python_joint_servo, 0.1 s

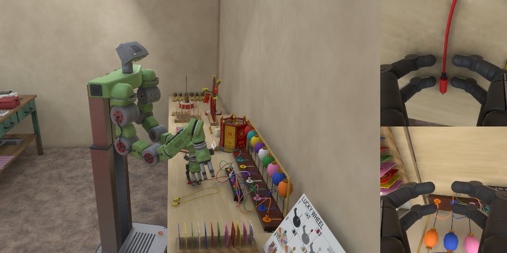R joints 17 0 69 67 105 165 -19, 543 -341 231, 28 -8 -96, -26 95 -16, 21, tips 18 -19 131, 18 18 130, -18 19 130, -18 -19 131. L joints -32 -24 71 53 137 124 -67, 406 -9 -2, 0 0 -100, 55 -84 0, 20, tips 19 18 131, 18 -18 131, -18 -18 131, -18 19 131. Torso joints 650. Base. Camera 738 -1773 1019, -18 92 -34, 98 19 0
right.servo_j([0.304, -0.003, 1.200, 1.166, 1.835, 2.881, -0.325])
right.gripper.move(0.021)
right.move_thumb(0.018, -0.019, 0.131)
right.move_index(0.018, 0.018, 0.130)
right.move_middle(-0.018, 0.019, 0.130)
right.move_ring(-0.018, -0.019, 0.131)
left.servo_j([-0.565, -0.425, 1.242, 0.921, 2.391, 2.159, -1.177])
left.gripper.move(0.020)
left.move_thumb(0.019, 0.018, 0.131)
left.move_index(0.018, -0.018, 0.131)
left.move_middle(-0.018, -0.018, 0.131)
left.move_ring(-0.018, 0.019, 0.131)
torso.move(0.650)
base.move(0.000, 0.000, 0.000)

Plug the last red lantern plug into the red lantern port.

right.servo_j([0.304, -0.002, 1.200, 1.165, 1.834, 2.880, -0.325])
right.move_thumb(0.018, -0.020, 0.131)
right.move_ring(-0.018, -0.018, 0.131)
left.servo_j([-0.565, -0.425, 1.240, 0.921, 2.393, 2.158, -1.176])
left.gripper.move(0.013)
left.move_thumb(0.018, 0.014, 0.131)
left.move_index(0.018, -0.013, 0.131)
left.move_middle(-0.018, -0.013, 0.131)
left.move_ring(-0.018, 0.014, 0.131)
